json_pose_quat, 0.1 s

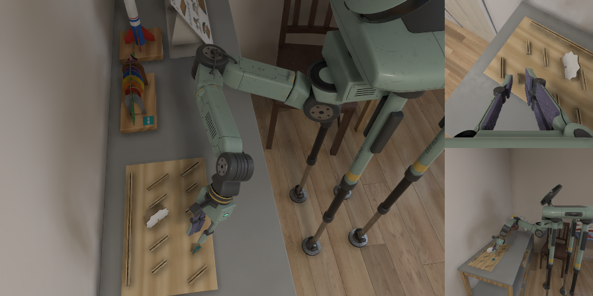R 641 341 123, 43 30 -85, 54 -84 -2, 24. Base. Camera 596 688 1065, -4 -55 -84, -99 11 -2
{"arm": {"position": [0.641, 0.341, 0.123], "rotation": [0.084, -0.924, -0.270, -0.259], "gripper": 0.024}, "base": [0.000, 0.000, 0.000]}

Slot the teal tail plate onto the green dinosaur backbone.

{"arm": {"position": [0.641, 0.341, 0.116], "rotation": [0.087, -0.923, -0.270, -0.259]}}
